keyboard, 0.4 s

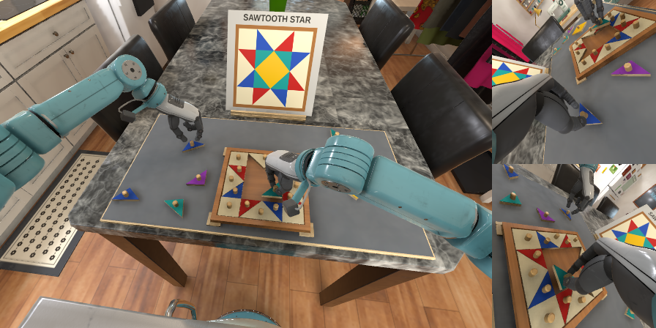R 72 442 285, -1 100 3, -50 -3 86, 1, tips 15 35 124, 16 57 125, 7 45 64. L -161 455 461, 0 100 0, -99 0 -13, 10, tips 15 -29 124, 15 -65 126, 6 -43 74. Base. Camera 1418, 0 78 62, 100 0 0

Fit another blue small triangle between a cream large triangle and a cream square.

R> d2 f18 s3 x1 L> f13
